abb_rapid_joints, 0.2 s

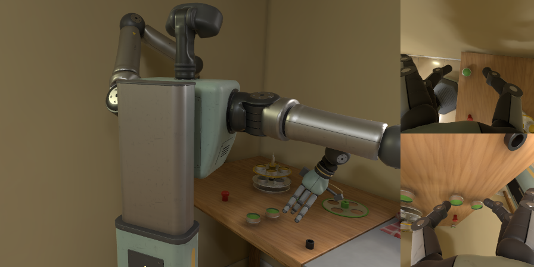R joints 103 110 -114 138 -70 12 -57, 263 -329 95, 4 47 -88, -100 8 0, 64, tips 0 -42 145, 23 102 130, 0 40 147, -23 102 129. L joints 148 21 -138 122 -73 18 -40, 497 276 300, 24 44 -87, 87 -49 0, 59, tips 0 40 145, 23 -101 131, 0 -38 147, -23 -102 129. Torso joints 719. Base. Camera -836 -468 582, 88 41 -22, 42 -91 1
T_ROB_R: MoveAbsJ [103.5,110.4,-113.9,138.5,-70.3,12.0,-56.7], vmax, fine, tool0;
T_ROB_R: g_MoveTo 63.7;
T_ROB_R: Set_thumb [0.0,-41.6,144.9];
T_ROB_R: Set_index [23.0,102.3,129.5];
T_ROB_R: Set_middle [0.0,39.8,146.5];
T_ROB_R: Set_ring [-23.0,102.3,129.1];
T_ROB_L: MoveAbsJ [148.1,21.4,-138.1,121.9,-73.0,17.9,-40.4], vmax, fine, tool0;
T_ROB_L: g_MoveTo 59.4;
T_ROB_L: Set_thumb [0.0,39.6,144.8];
T_ROB_L: Set_index [23.0,-100.6,131.0];
T_ROB_L: Set_middle [0.0,-37.5,146.8];
T_ROB_L: Set_ring [-23.0,-102.5,129.0];
Set_torso [719.4];
Set_base [0.0,0.0,0.0];

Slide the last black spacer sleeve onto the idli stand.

T_ROB_R: MoveAbsJ [96.5,118.9,-111.1,136.0,-70.7,14.9,-68.9], vmax, fine, tool0;
T_ROB_R: g_MoveTo 64.5;
T_ROB_R: Set_thumb [0.0,-42.5,144.9];
T_ROB_R: Set_index [23.0,102.6,129.3];
T_ROB_R: Set_middle [0.0,40.2,146.6];
T_ROB_R: Set_ring [-23.0,101.6,129.7];
T_ROB_L: MoveAbsJ [148.0,21.4,-138.2,121.9,-72.9,17.9,-40.4], vmax, fine, tool0;
T_ROB_L: g_MoveTo 59.7;
T_ROB_L: Set_thumb [0.0,39.6,145.6];
T_ROB_L: Set_index [23.0,-103.6,128.0];
T_ROB_L: Set_middle [0.0,-37.9,146.8];
T_ROB_L: Set_ring [-23.0,-102.1,129.4];
Set_base [0.0,-0.1,0.0];
